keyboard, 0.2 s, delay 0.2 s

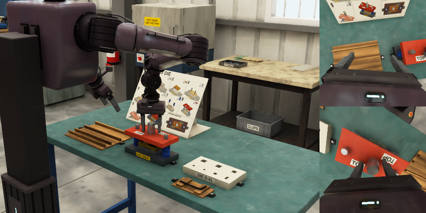R -34 604 1551, 0 100 0, -98 0 19, 56. L -219 555 1720, 42 86 29, 57 0 -82, 110. Base. Camera 724, 0 31 95, 100 0 0

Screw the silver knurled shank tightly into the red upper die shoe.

R> r12
